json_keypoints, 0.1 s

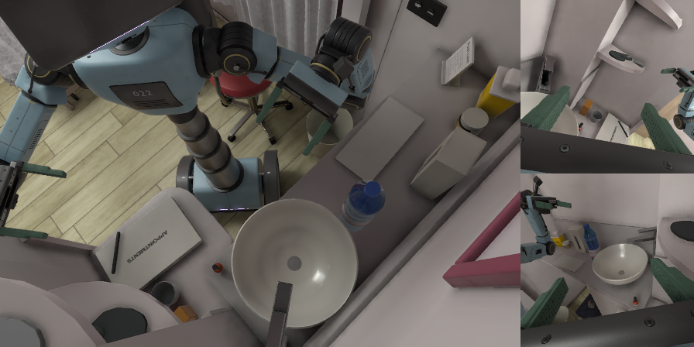R 406 -112 549, 12 94 -30, 99 -13 1, 110. L 295 346 557, 77 -60 -20, -54 -79 29, 95. Camera 574 364 1134, -33 -11 -94, 2 99 -12
{"right": {"points": [391.4, -225.0, 585.9, 341.9, -103.3, 548.8, 470.8, -120.0, 549.7]}, "left": {"points": [202.8, 418.4, 581.4, 264.2, 300.5, 574.1, 326.4, 391.2, 540.4]}}

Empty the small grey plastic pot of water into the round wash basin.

{"right": {"points": [391.5, -225.1, 585.9, 341.9, -103.4, 548.9, 470.8, -120.1, 549.8]}, "left": {"points": [237.2, 404.2, 547.2, 296.5, 285.7, 535.6, 359.9, 376.3, 504.0]}}
